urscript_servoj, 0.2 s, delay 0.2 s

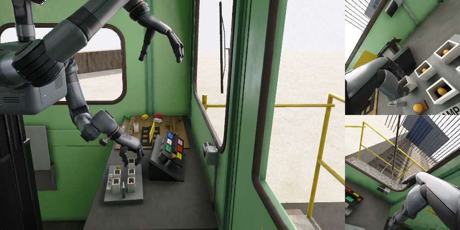R joints 80 65 -35 95 -108 100 -139, 562 -152 519, 0 0 -100, 100 0 0, 96, tips 17 -13 122, 29 106 123, 6 107 125, -18 107 121. L joints 9 9 -60 104 -27 -99 65, 425 6 67, -4 20 -98, -98 -20 0, 21, tips 17 -27 124, 25 -64 125, 6 -65 125, -14 -42 56. Torso joints 777. Base. Camera 655 -1095 639, -5 95 -31, 100 6 1
servoj([1.3974, 1.1297, -0.6037, 1.6561, -1.8816, 1.7374, -2.4287]) # right
rq_move(0) # right
set_thumb([0.017, -0.013, 0.122]) # right
set_index([0.029, 0.106, 0.123]) # right
set_middle([0.006, 0.107, 0.125]) # right
set_ring([-0.018, 0.107, 0.121]) # right
servoj([0.1627, 0.1553, -1.0413, 1.8234, -0.4661, -1.7283, 1.1388]) # left
rq_move(200) # left
set_thumb([0.017, -0.027, 0.124]) # left
set_index([0.025, -0.064, 0.125]) # left
set_middle([0.006, -0.065, 0.125]) # left
set_ring([-0.014, -0.042, 0.056]) # left
set_torso([0.777])
set_base([0.000, 0.000, 0.0000])

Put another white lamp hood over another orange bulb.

servoj([0.1566, 0.1592, -1.0444, 1.8060, -0.4683, -1.7077, 1.1506]) # left
rq_move(239) # left
set_thumb([0.019, -0.044, 0.119]) # left
set_index([0.024, -0.055, 0.122]) # left
set_middle([0.006, -0.058, 0.122]) # left
set_ring([-0.013, -0.042, 0.056]) # left
set_base([0.000, 0.000, 0.0001])
